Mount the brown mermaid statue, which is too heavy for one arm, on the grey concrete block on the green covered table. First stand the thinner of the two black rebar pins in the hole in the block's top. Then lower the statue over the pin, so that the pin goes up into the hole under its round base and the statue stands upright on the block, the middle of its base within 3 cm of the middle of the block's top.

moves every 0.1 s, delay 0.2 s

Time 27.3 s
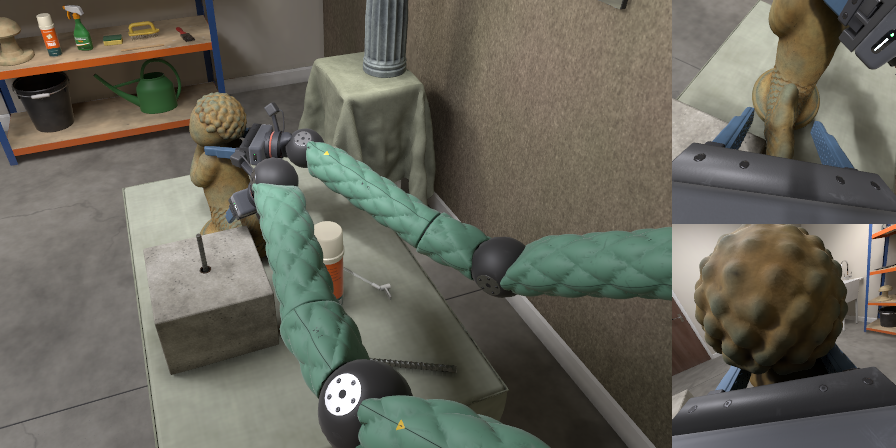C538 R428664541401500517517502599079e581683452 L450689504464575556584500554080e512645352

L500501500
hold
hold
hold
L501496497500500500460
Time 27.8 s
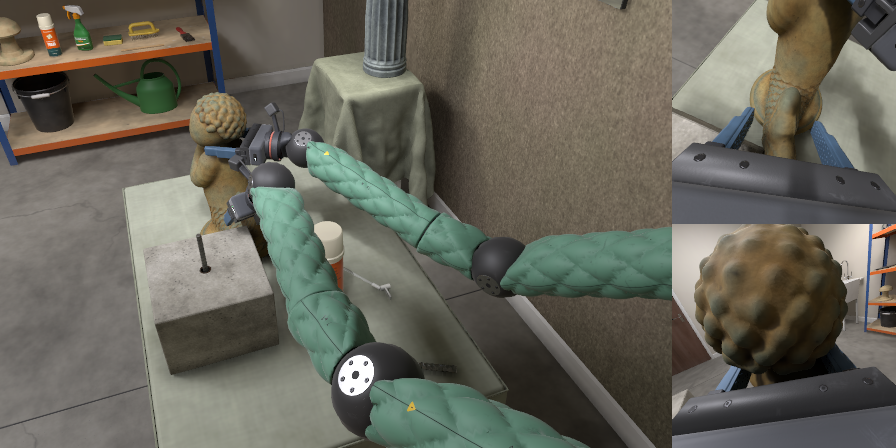C538 R428664541401500517517502599079e581683452 L449691506463574556584500555080e514644355

L501497497500500500460
L502497497501500500460
L502497497501500500460
L501496496500500500460
L502496497500500500460
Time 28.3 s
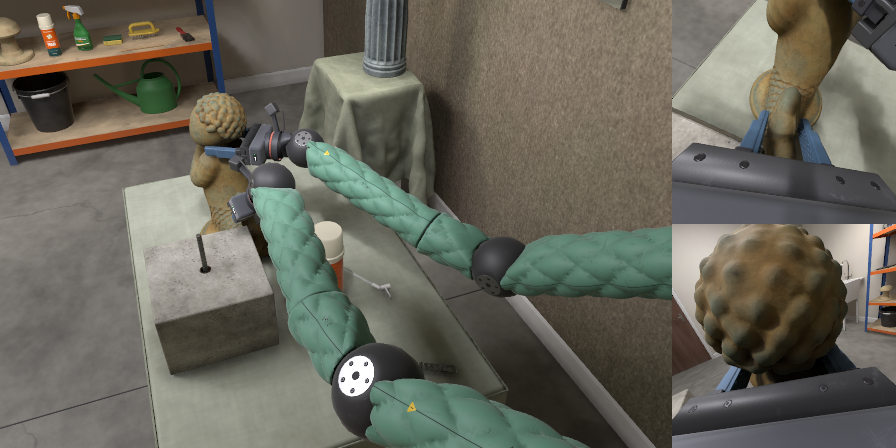C538 R428664541401500516516502599079e581683452 L449691506463574556584500555040e514644354

hold
L502496497
hold
hold
R501495493 L502493497
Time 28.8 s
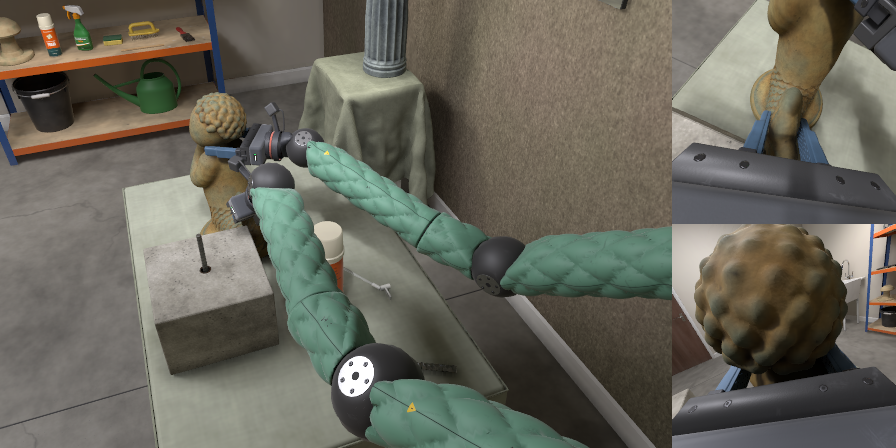C538 R428664541401500516516502599079e581683452 L448691506463574556584500555037e514644354

R501493494 L502491498
R502488495 L502486498
R502482496 L503479498
R502473494502501500500 L503470497
R504462492 L505461496502499502500
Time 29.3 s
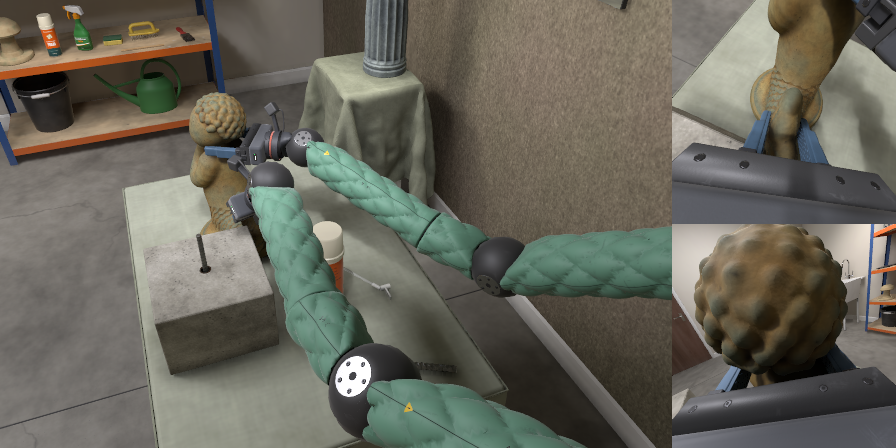C538 R427664541401502516516503599079e582683453 L448690506465576555584499555037e513644354

R507448488504500503500 L506451494
R509438485e486481504 L508443492502499503500
R510430487502500503500e484476506 L513430492503499503500
R508421486502500503490e481471507 L517423491504498503500
R508423483500496502500e481466512 L527422492
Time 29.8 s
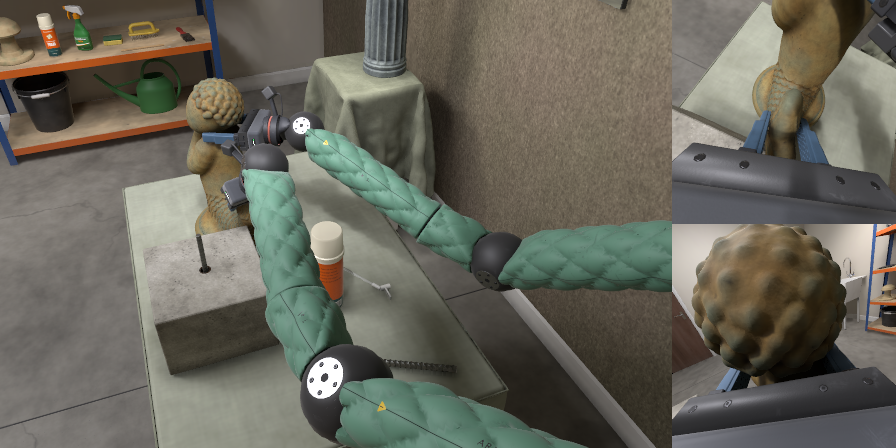C538 R428648539402502518518499598077e584683455 L445676503463577552582500557038e505640347

R509422483 L529421493504500502500
R509429484500494502500 L532428496504500503500e516477527
R506434483500493503500 L530435497503499503500
R502448482501494502500 L525448495503499502500
R497458479501498502500 L514459491502499501500
